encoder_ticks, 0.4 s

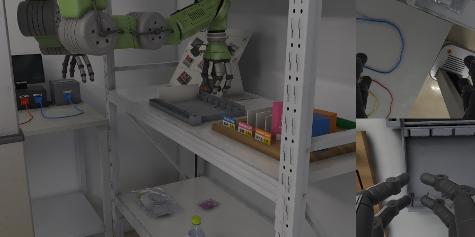R joints -19 5 72 30 50 -136 -21, 545 -45 99, 0 -3 -100, -1 100 -3, 13, tips 18 -15 146, 18 14 146, -18 15 146, -18 -15 146. L joints 65 -32 85 59 59 -146 102, 238 525 81, 0 0 -100, 32 -95 0, 126, tips 18 74 147, 18 -74 147, -18 -74 147, -18 74 147. Torso joints 825. Base. Camera -166 -1137 359, 45 85 -27, 89 -46 -1
1832,2101,2868,2391,2612,497,1814,13,18,-15,146,18,14,146,-18,15,146,-18,-15,146,2783,1679,3017,2720,2718,387,3214,126,18,74,147,18,-74,147,-18,-74,147,-18,74,147,825,0,0,2048

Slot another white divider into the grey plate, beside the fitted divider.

1958,2092,2858,2428,2629,461,1710,13,18,-14,146,18,14,146,-18,14,146,-18,-15,146,2782,1673,3032,2708,2713,393,3209,126,18,74,147,18,-74,147,-18,-74,147,-18,74,147,823,0,0,2048
